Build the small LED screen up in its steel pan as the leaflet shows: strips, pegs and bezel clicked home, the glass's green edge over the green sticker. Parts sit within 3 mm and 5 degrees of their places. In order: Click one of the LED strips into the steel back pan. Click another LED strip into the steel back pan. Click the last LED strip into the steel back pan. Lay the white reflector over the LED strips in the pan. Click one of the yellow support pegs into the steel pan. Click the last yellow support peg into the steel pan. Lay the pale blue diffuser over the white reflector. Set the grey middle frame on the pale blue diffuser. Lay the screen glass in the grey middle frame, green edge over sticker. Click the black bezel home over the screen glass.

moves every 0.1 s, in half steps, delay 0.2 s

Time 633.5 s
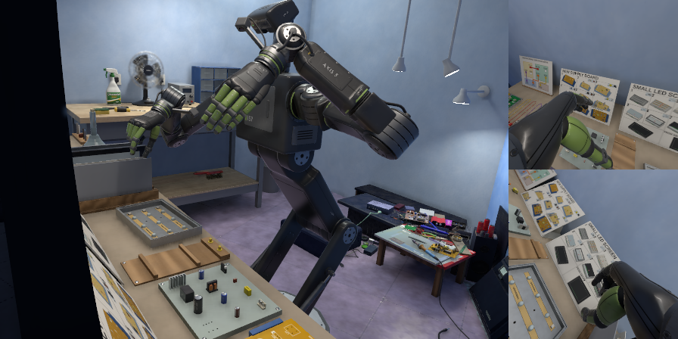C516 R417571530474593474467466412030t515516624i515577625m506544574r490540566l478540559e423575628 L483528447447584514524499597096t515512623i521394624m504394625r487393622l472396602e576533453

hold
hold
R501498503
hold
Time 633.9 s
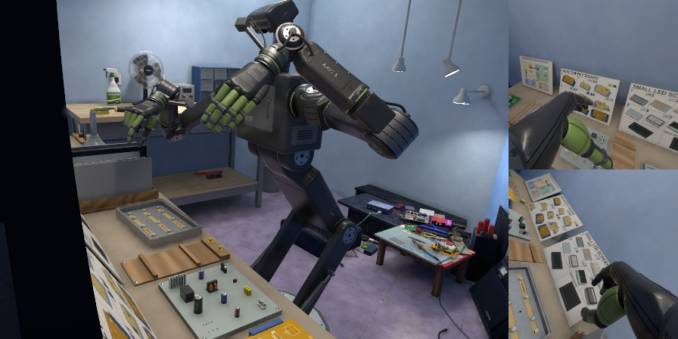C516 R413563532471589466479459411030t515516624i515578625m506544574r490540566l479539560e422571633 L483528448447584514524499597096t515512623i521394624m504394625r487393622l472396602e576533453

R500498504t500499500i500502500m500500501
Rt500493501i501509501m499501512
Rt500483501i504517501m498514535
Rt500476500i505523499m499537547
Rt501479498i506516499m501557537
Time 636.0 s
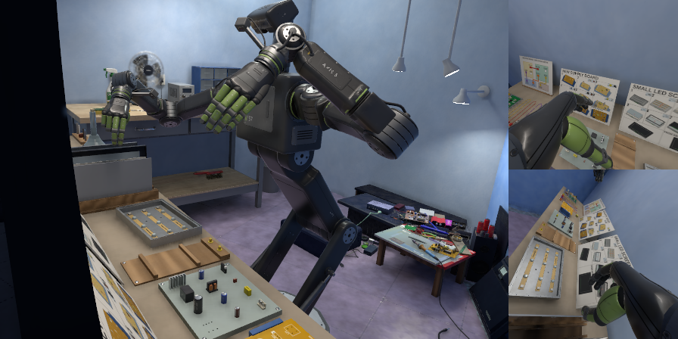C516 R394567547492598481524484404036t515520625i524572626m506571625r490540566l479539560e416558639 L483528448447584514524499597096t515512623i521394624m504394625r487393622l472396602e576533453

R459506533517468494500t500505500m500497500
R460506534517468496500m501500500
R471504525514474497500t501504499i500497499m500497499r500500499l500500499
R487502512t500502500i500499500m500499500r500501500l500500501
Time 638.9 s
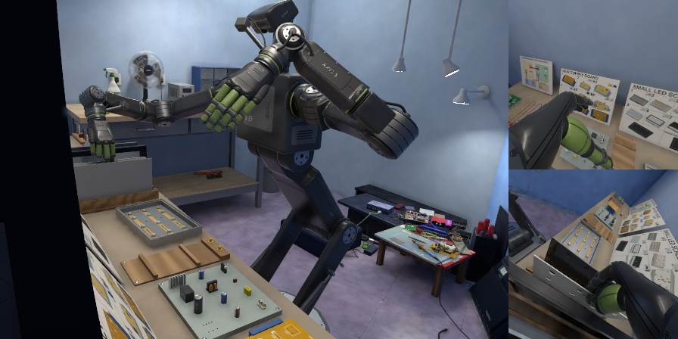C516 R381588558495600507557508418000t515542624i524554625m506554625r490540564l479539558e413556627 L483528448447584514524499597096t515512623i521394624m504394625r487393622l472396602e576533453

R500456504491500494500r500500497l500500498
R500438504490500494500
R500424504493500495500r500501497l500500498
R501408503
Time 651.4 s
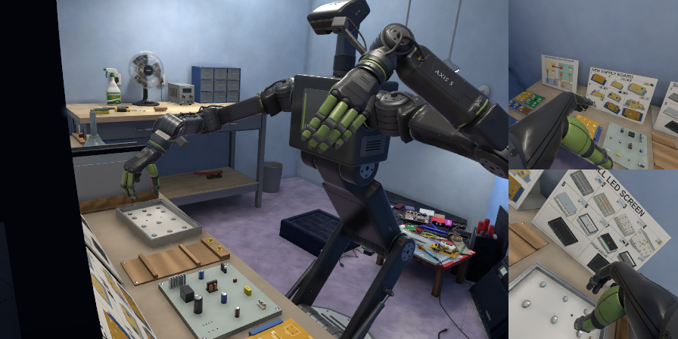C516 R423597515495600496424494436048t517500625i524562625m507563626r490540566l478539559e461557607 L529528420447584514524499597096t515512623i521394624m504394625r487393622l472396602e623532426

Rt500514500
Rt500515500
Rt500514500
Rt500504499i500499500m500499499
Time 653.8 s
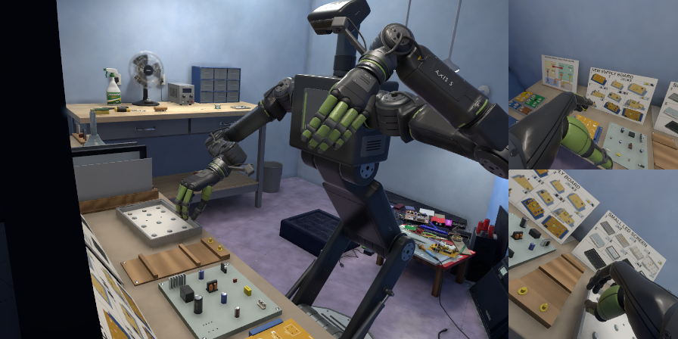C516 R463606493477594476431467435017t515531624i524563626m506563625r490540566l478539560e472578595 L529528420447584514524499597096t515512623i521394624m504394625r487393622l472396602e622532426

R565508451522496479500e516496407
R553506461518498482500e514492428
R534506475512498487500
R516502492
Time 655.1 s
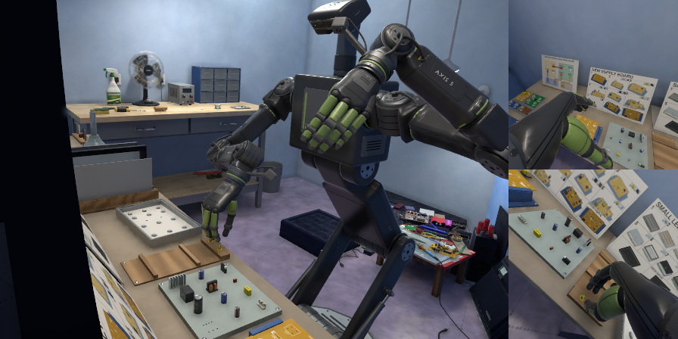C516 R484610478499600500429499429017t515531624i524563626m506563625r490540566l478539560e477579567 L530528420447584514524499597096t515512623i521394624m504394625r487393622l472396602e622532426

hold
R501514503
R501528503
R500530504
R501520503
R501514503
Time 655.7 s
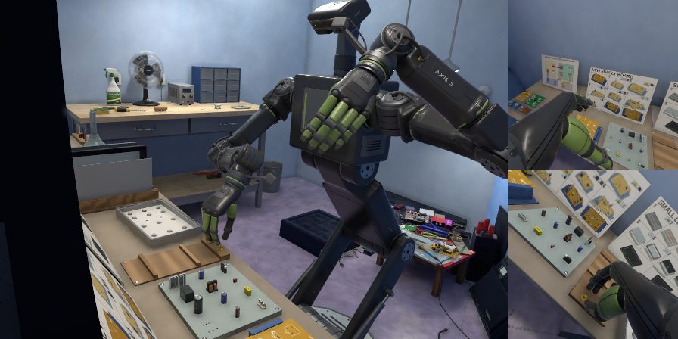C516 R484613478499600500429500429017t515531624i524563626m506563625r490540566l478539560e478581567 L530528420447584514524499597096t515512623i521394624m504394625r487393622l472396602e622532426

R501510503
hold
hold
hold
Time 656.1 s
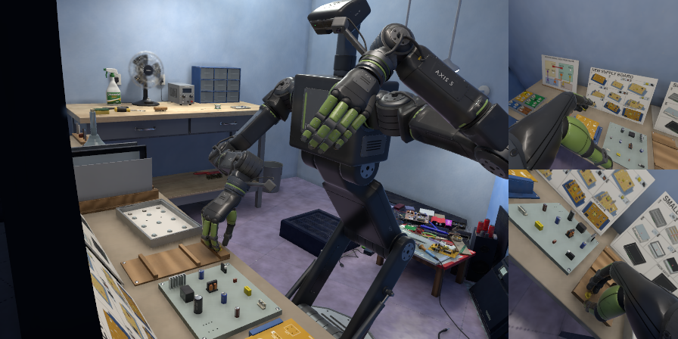C516 R484617478499600500429500429017t515531624i524563626m506563625r490540566l478539560e479582568 L530528420447584514524499597096t515512623i521394624m504394625r487393622l472396602e622532426

hold
hold
hold
R501496503
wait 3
Rt500504501i500494500m500495500
hold
Rt500505500i500493500m500495500
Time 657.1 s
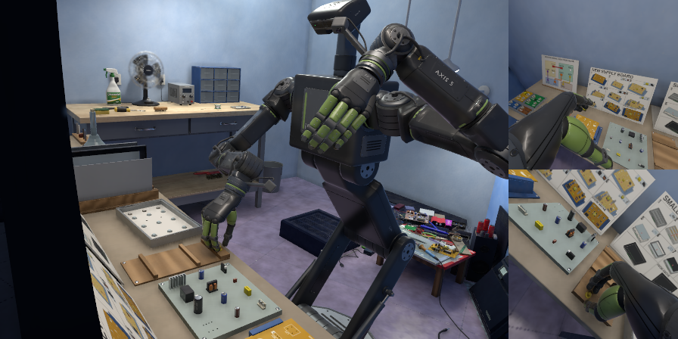C516 R484617478499600500429499429017t515531624i524563626m506563625r490540566l478539560e479582569 L529528420447584514524499597096t515512623i521394624m504394625r487393622l472396602e622532426

Rt500507500i500493500m500495500
Ri500493500m500495500
Rt500506500m500494500
Rt500504499m500499500
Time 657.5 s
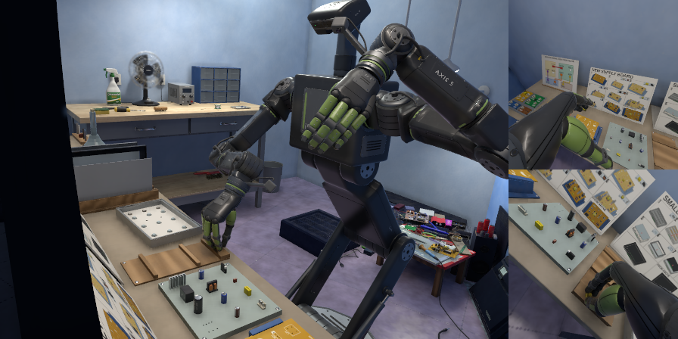C516 R484617478499600500429499429003t515537625i524554626m506556626r490540566l478539560e479582569 L529528420447584514524499597096t515512623i521394624m504394625r487393622l472396602e622532426

Rt501506498i499497499m500499499r500500498l501500498
Rm500499498r500500497l501500497
Rt501507498i500497499m500496498
Rm500495498r500500497l500501498
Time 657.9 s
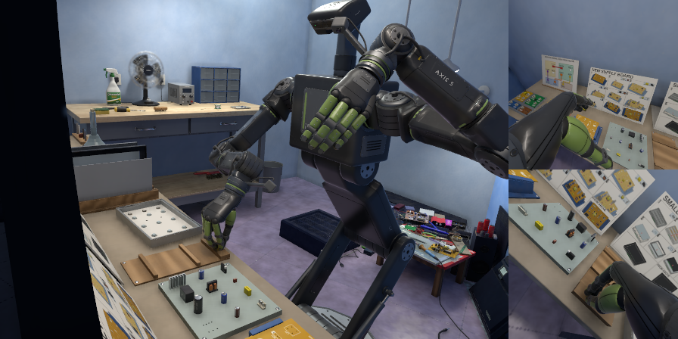C516 R484617478499600500429499429000t515540625i523550626m506555626r490540565l479539559e479582569 L530528420447584514524499597096t515512623i521394624m504394625r487393622l472396602e622532426

R501494503
R501486503m499497499r500501498l500501498
R499474502
R498466504
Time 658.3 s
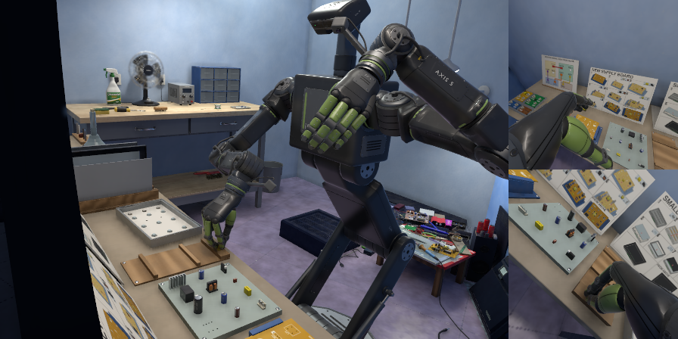C516 R484616478499600500429499429000t515541625i524547625m507554626r490540562l479540556e479582569 L529528420447584514524499597096t515512623i521394624m504394625r487393622l472396602e622532426

R485466516
R459472533
R434482551500502500500i499499500e466480553
R419488560
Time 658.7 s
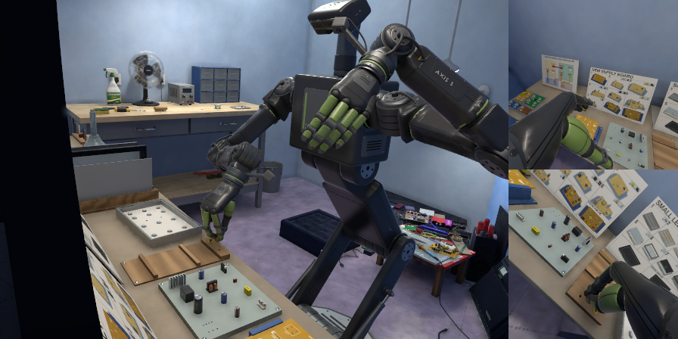C516 R482610480499600500429499429000t515542624i524548625m506554626r490541561l479540555e477580568 L530528420447584514524499597096t515512623i521394624m504394625r487393622l472396602e622532426

R413492564i499501500
R413496564
R415500565t501503499
R415504565i500498499
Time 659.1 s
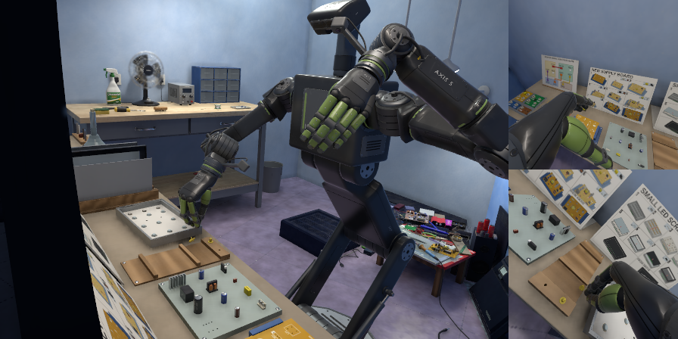C516 R464608492499600500429499430000t514543624i523550625m506553625r490541561l479540555e470576582 L529528420447584514524499597096t515512623i521394624m504394625r487393622l472396602e622532426

R413508564e486472568
R413510566
R413510564
R418510564
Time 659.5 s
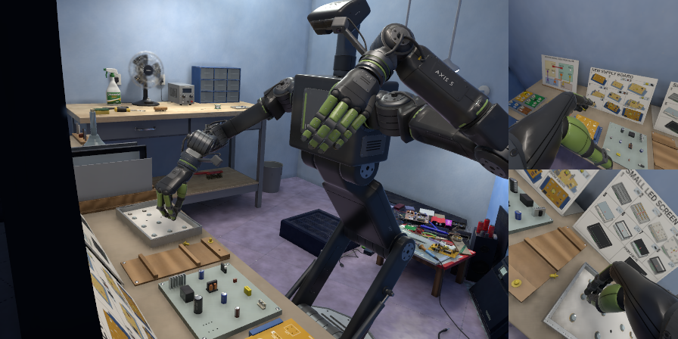C516 R447609504499600500429500430000t514544624i524550625m506553625r490541561l479540555e467571598 L530528420447584514524499597096t515512623i521394624m504394625r487393622l472396602e623532426

R425506556
R440506547
R462502530
R483500515
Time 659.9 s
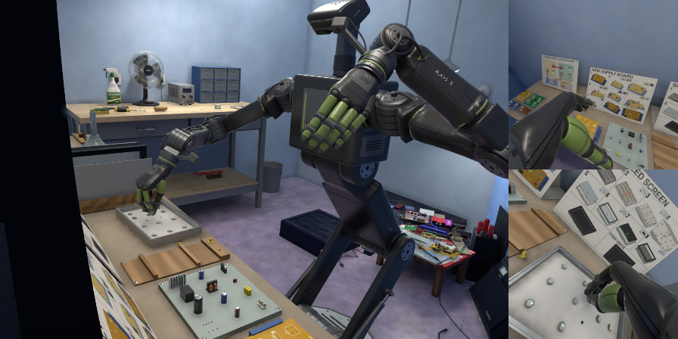C516 R428612518499600500429500430000t514544624i524550625m506553625r490541561l479540555e466567608 L529528420447584514524499597096t515512623i521394624m504394625r487393622l472396602e623532426

hold
hold
hold
hold
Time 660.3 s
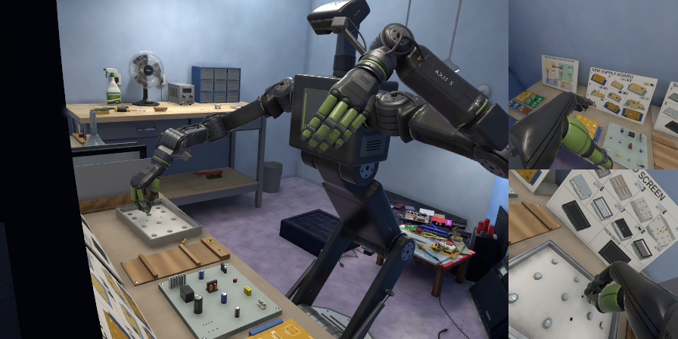C516 R424612520499600500429499430000t514544624i524550625m506553625r490541561l479540555e466565611 L529528420447584514524499597096t515512623i521394624m504394625r487393622l472396602e623532426

R502500501
R503500499
hold
hold
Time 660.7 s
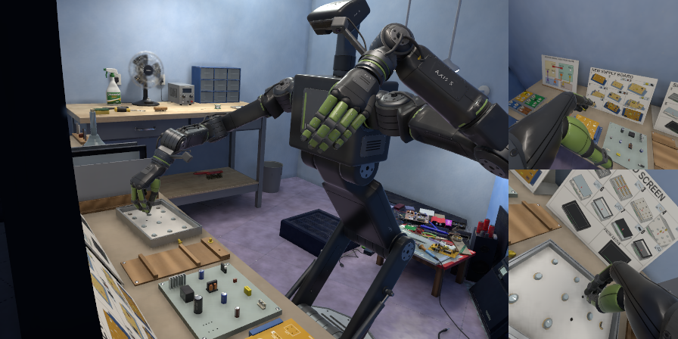C516 R424612520499600500429499430000t514544624i524550625m506553625r490541561l479540555e466566611 L529528420447584514524499597096t515512623i521394624m504394625r487393622l472396602e623532426

R501498503
hold
Rt501501500i499501501m500498499
Rt501489502i501513503m500493493
Rt500471504i500532504m499486475r500500501l500500501
Rt497454501i494545500m499489460r500499503l500500502
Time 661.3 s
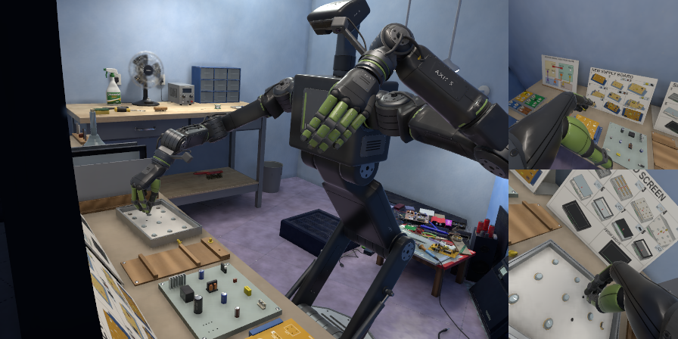C516 R424612520499600500429499430000t514544624i524550625m506553625r490541561l479540555e466566610 L529528420447584514524499597096t515512623i521394624m504394625r487393622l472396602e623532426

Rt501461499i494537497m500499460r500498503l500499504
Rt501471495i495523495m501503478r500499503
Ri496512496m501502493r500500502
Ri496506498m501502497
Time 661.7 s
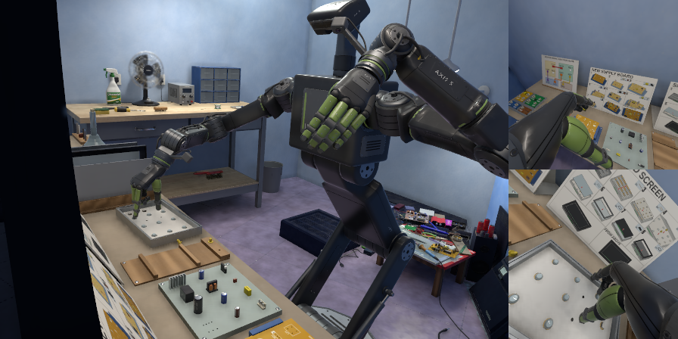C516 R424612520499600500429499430050t513502627i520594628m505540584r490540563l478540557e466566610 L529528420447584514524499597096t515512623i521394624m504394625r487393622l472396602e623532426

Rr500501501l501500501
Ri499503499r500500501
R506490496500498500500t500513501i499491501
R520466482500496500500t500517501i500489501
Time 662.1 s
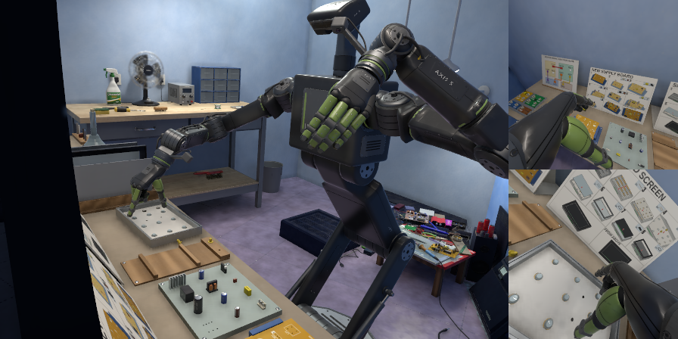C516 R424612520499600500429499430071t515488623i515604624m506543575r490540565l479539559e466566610 L529528420447584514524499597096t515512623i521394624m504394625r487393622l472396602e623532426

R536450465500494500500t500515501i500486501
R555464445500492500500t500513500i500488500
R570486429500488500500t500514500i500487500
R577498423500486500500t500514500i500488500e497514438
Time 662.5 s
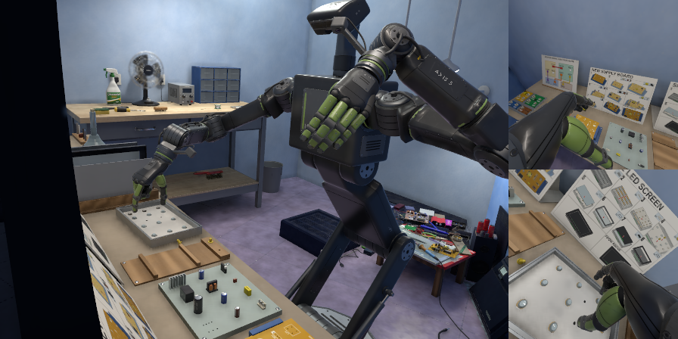C516 R428607516499600500431499428050t515503624i515593625m506544574r490540566l479539560e465565608 L529528420447584514524499597096t515512623i521394624m504394625r487393622l472396602e623532426

R574500424500488500500t500511500i500488500
R573502426500488500500t500509500i500488500
R567510437501488498500t500508500i500488500
R545526458500492500500t500509500i500490500
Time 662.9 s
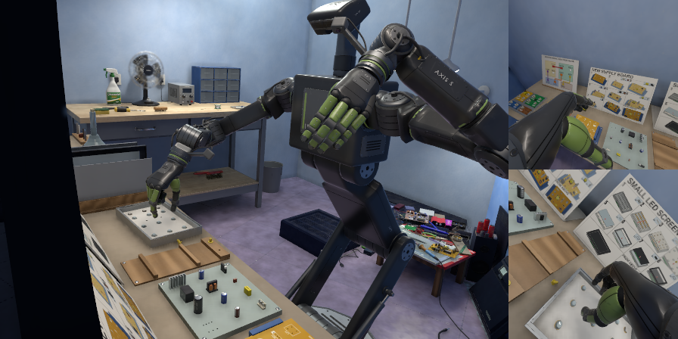C516 R444605500499600500437499422027t515519624i515577625m506544574r490540566l479539560e464568595 L529528420447584514524499597096t515512623i521394624m504394625r487393622l472396602e623532426

R523534481t500503500i500495500
R508522497t500504500i500496500
Rt500502499i500496499m500500499
Rt500501500i500499500m500499500
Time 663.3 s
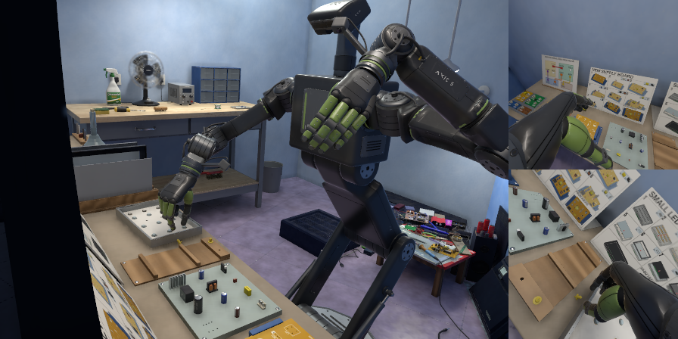C516 R454611490499600501442500419011t515528624i515565626m506544574r490540566l479539560e467572586 L530528420447584514524499597096t515512623i521394624m504394625r487393622l472396602e623532426

Rt500502499i500497499
Rt500499500i500501500
Rt500502500i500497500m500500499r500500499l500500499
Rt500503500i500497500m500500497r500500498l500500498
R498498504t500501500i500501500m500500499r500500499l500500499
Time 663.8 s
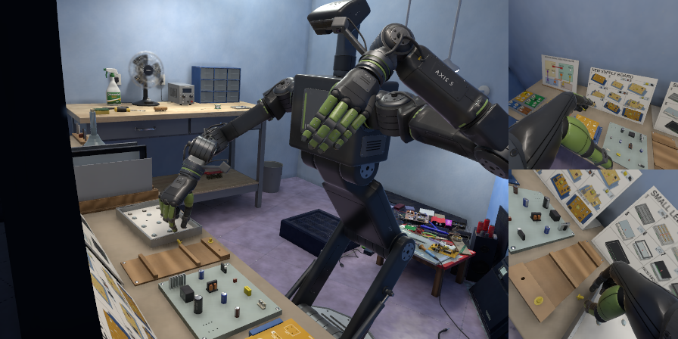C516 R454611490499600500442500419008t515530624i515562625m506543574r490540566l479539560e467573586 L529528420447584514524499597096t515512623i521394624m504394625r487393622l472396602e623532426

Rm500500501r500500501l500500501
hold
hold
R500518500500502500500
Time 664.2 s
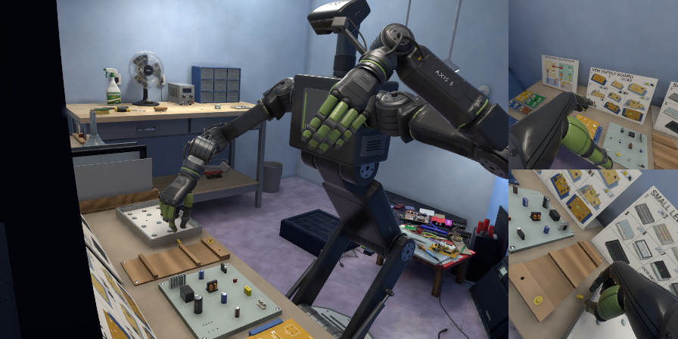C516 R454611490499600500442500419006t515531624i516562625m506543574r490540565l479539559e467572586 L529528420447584514524499597096t515512623i521394624m504394625r487393622l472396602e623532426

R500536500500504500500
R502538501501504498500
R501526503
R501516503
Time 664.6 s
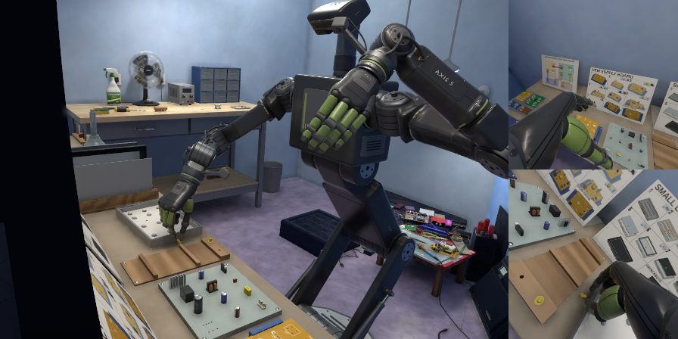C516 R454616490500600501441500420007t515531624i516562625m506543574r490540566l479539560e468574586 L529528420447584514524499597096t515512623i521394624m504394625r487393622l472396602e623532426

R501510503
R499504502
R499500502
hold
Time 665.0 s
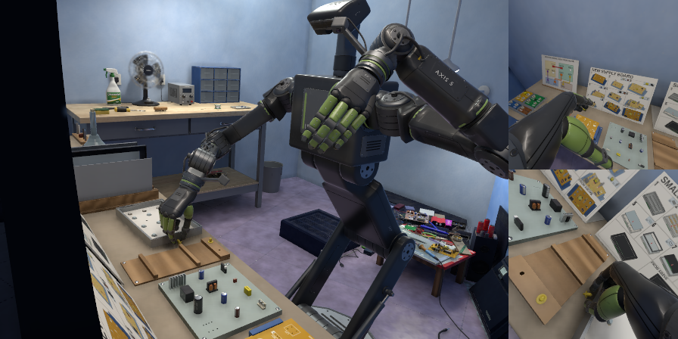C516 R454620490500600501440501420007t515531624i516562625m506543574r490540566l479539560e470576586 L529528420447584514524499597096t515512623i521394624m504394625r487393622l472396602e623532426

hold
R501498503t500504500i500497500
hold
Ri500496500
Rt500503500i500496500
Rt500503500i500496500
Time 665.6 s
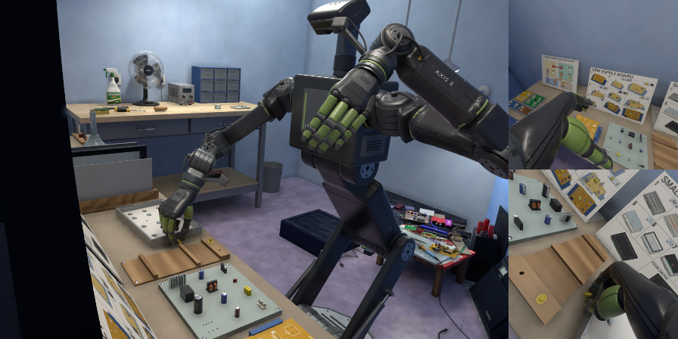C516 R454620490500600501440501420003t515534624i516560625m506543574r490540566l479539560e470576586 L529528420447584514524499597096t515512623i521394624m504394625r487393622l472396602e623532426

Ri500496500
Rt500503500i501496500
Rt500501499i500498499
Rt501506498i501495498m500500498r500501498l500500498
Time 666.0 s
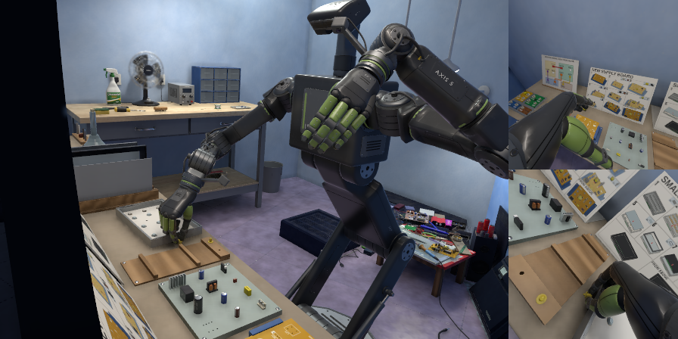C516 R454620490500600501440501420000t515536624i516557626m506543574r490540566l479539560e470576586 L529528420447584514524499597096t515512623i521394624m504394625r487393622l472396602e623532426

Ri501494498m500500497r500500497
Rt501507498m500500497l501500497
Rm500500497r500500497
Ri501494498m500500497r500500497l501501497
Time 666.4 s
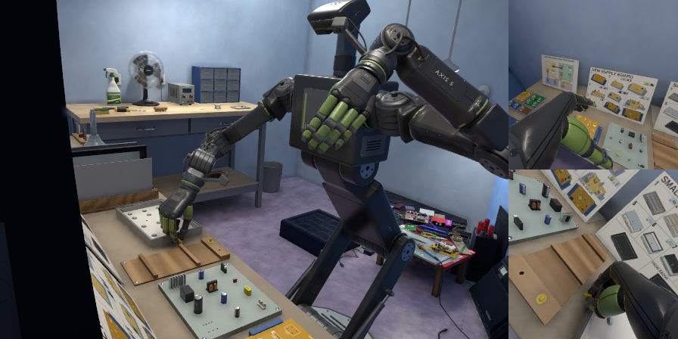C516 R454620490500600501440501420000t515537624i516555625m506543572r490540564l479539558e470576586 L529528420447584514524499597096t515512623i521394624m504394625r487393622l472396602e623532426

Rm500500497r500500497
Rm500500497r500500497l500500498
R501494503m500500497l500500498
R501486503
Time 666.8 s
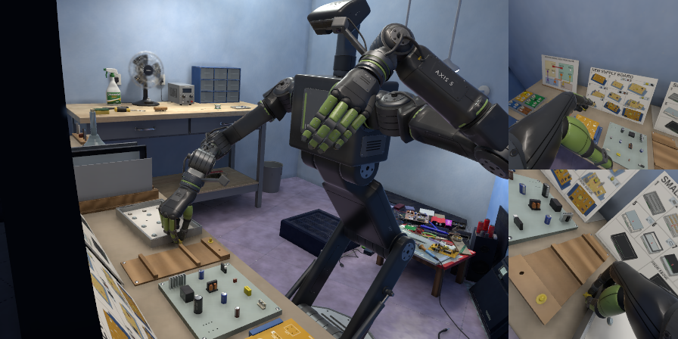C516 R454620490500600501440501420000t515537624i516555625m506543569r490540561l479540555e470576586 L529528420447584514524499597096t515512623i521394624m504394625r487393622l472396602e623532426

R499476502m500501498r499501499
R499468502m500501498l500501499e489484500
R498460506500500504500
R490454513503498508500r500501499
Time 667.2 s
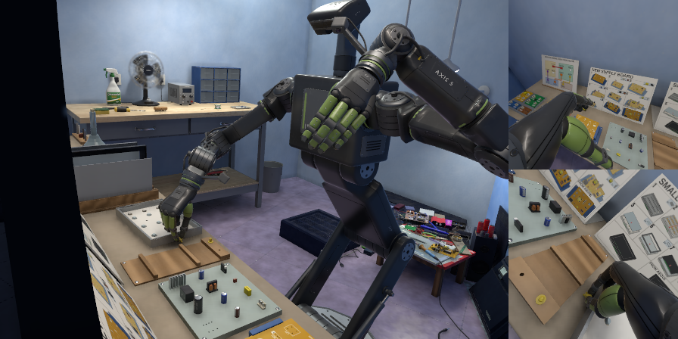C516 R454618490500600501440501420000t515537624i516555625m506544566r490540559l479540553e469575586 L529528420447584514524499597096t515512623i521394624m504394625r487393622l472396602e623532426

R479460524509494515500
R470476535514492523500
R466492542517490528500
R463496543518490531500
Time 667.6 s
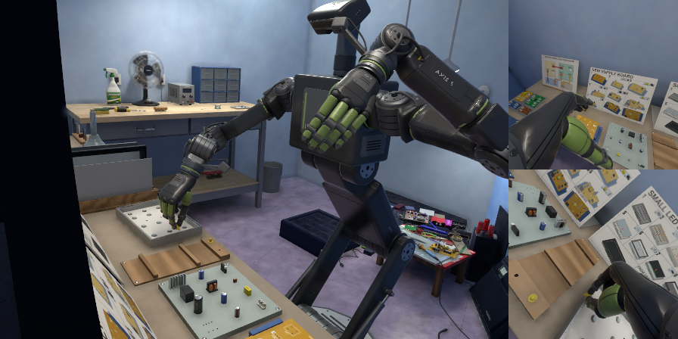C516 R451609492494600504442499419000t515537624i516555625m507545564r490541558l478541553e466571587 L529528420447584514524499597096t515512623i521394624m504394625r487393622l472396602e623532426

R463496543518490531500
R463498543518488529500
R463498543517490528500
R463498543516490530500
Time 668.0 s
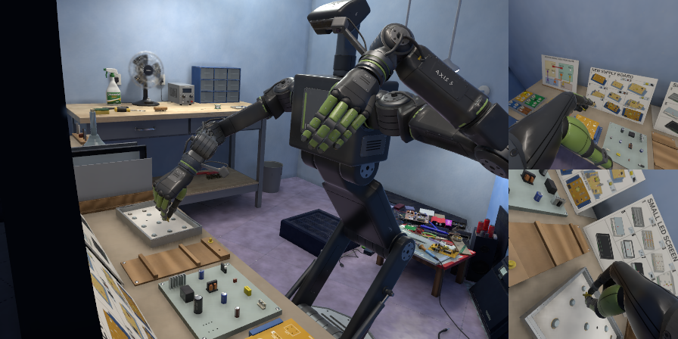C516 R443608501471595515448498415000t515537624i516555625m507545564r490541558l478541552e464568592 L529528420447584514524499597096t515512623i521394624m504394625r487393622l472396602e623532426

R463498543518490531500e493484527
R462498545518490531500
R463502543517490528500
R466508542517490528500
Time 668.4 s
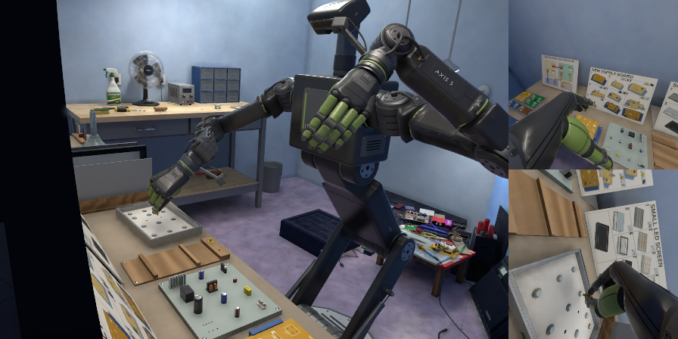C516 R433608510450583523456498410000t515537624i516555625m507545564r490541558l478541552e463565598 L529528420447584514524499597096t515512623i521394624m504394625r487393622l472396602e623532426

R473518534512492522500
R486532518506496511500
R496530505
R502516501
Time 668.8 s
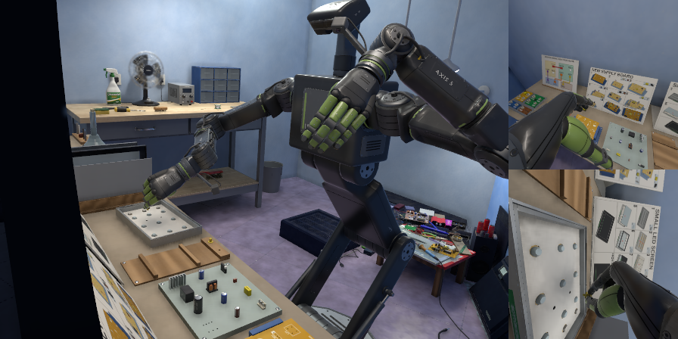C516 R425609519433568528462500407000t515537624i516555625m507545564r490541558l478541552e463564604 L529528420447584514524499597096t515512623i521394624m504394625r487393622l472396602e623532426

hold
R501498503
hold
R499502502
